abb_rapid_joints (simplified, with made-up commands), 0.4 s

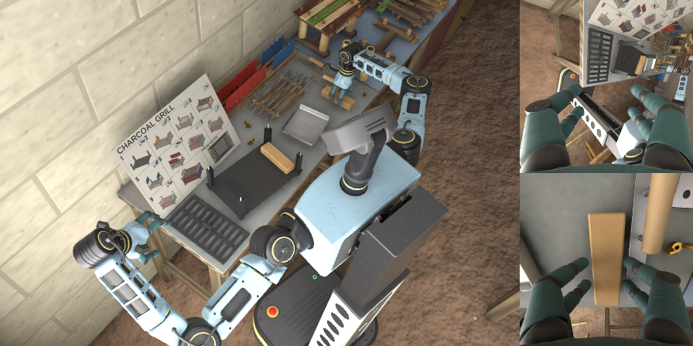R joints 74 65 -86 65 -92 78 -104, 504 -506 830, 0 0 -100, 23 -97 0, 46, tips 19 -31 131, 19 31 131, -19 31 131, -19 -31 131. L joints 131 111 -96 104 -54 112 -58, 300 433 1100, 17 -62 -77, 28 -72 64, 66, tips 19 41 131, 19 -41 131, -19 -41 131, -19 41 131. Torso joints 661. Base. Camera -252 584 2157, 42 -38 -83, -64 -77 3
T_ROB_R: MoveAbsJ [74.3,65.4,-85.6,64.7,-91.8,78.1,-104.3], v10, fine, tool0;
T_ROB_R: g_MoveTo 46.0;
T_ROB_R: Set_thumb [18.6,-31.4,131.1];
T_ROB_R: Set_index [18.6,30.9,131.1];
T_ROB_R: Set_middle [-18.6,31.5,130.8];
T_ROB_R: Set_ring [-18.6,-30.7,131.5];
T_ROB_L: MoveAbsJ [131.1,111.3,-96.1,103.6,-53.8,112.4,-57.6], v10, fine, tool0;
T_ROB_L: g_MoveTo 65.8;
T_ROB_L: Set_thumb [18.6,40.8,131.1];
T_ROB_L: Set_index [18.6,-41.2,131.2];
T_ROB_L: Set_middle [-18.6,-41.2,131.2];
T_ROB_L: Set_ring [-18.6,41.0,131.2];
Set_torso [661.4];
Set_base [0.0,0.0,0.0];

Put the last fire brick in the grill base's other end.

T_ROB_R: MoveAbsJ [74.2,65.4,-85.8,64.7,-91.7,77.8,-104.3], v10, fine, tool0;
T_ROB_R: g_MoveTo 36.8;
T_ROB_R: Set_thumb [18.6,-26.4,131.1];
T_ROB_R: Set_index [18.6,25.8,131.1];
T_ROB_R: Set_middle [-18.6,21.5,130.8];
T_ROB_R: Set_ring [-18.6,-24.7,131.5];
T_ROB_L: g_MoveTo 65.9;
T_ROB_L: Set_thumb [18.6,41.0,131.1];
T_ROB_L: Set_index [18.6,-41.1,131.5];
T_ROB_L: Set_middle [-18.6,-41.1,131.5];
T_ROB_L: Set_ring [-18.6,40.7,131.5];
